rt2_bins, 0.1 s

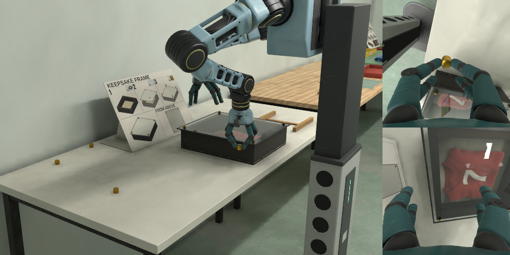R 489 -98 972, -16 0 -99, -99 0 16, 112, tips 18 -66 131, 19 66 131, -19 66 131, -19 -66 131. L 183 149 919, 6 -16 -99, 94 34 0, 13, tips 18 15 131, 19 -15 132, -19 -26 131, -19 26 131. Base. Camera -553 1505 1446, 55 -78 -30, -82 -57 0

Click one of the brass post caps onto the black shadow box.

0 128 128 128 128 128 128 0 128 128 128 128 128 128 128 128 128 128 128 128 130 120 131 128 128 128 255 128 128 128 128 128 128 128 128 128 128 128 128 128 128 128
